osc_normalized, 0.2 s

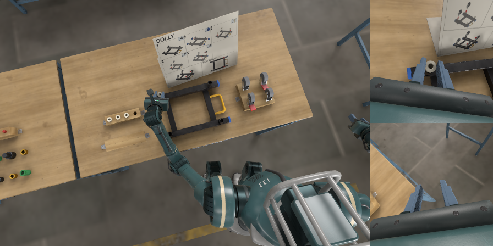R 393 -421 1060, 64 -25 -73, -36 -93 0, 38. L 526 480 961, 73 -3 -69, -4 -100 0, 23. Base. Camera 196 344 1990, 17 0 -98, 2 -100 0

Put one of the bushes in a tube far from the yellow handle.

[0.000, 0.000, 0.000, 0.000, 0.000, 0.000, 0.30, 0.002, 0.001, -0.059, 0.000, 0.000, 0.000, 0.99, 0.000, 0.000, 0.000]
